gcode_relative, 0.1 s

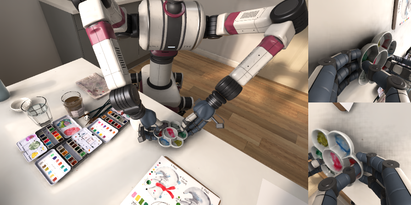R 655 -112 26, -7 45 -89, -3 -89 -45, 0, tips 0 -5 144, 23 2 144, 0 12 146, -23 3 145. L 646 15 25, 19 -62 -77, 32 -70 64, 1, tips 0 13 144, 23 -6 146, 0 -6 147, -23 -7 146. Camera 1052 -182 567, -72 11 -68, 10 99 5

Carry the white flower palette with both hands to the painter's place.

T1 G91 G1 X-0.1 Y-0.5 Z-1.0
T2 G91 G1 X-0.2 Y-0.4 Z-0.9 A0.0 B0.0 C0.0 S0.0
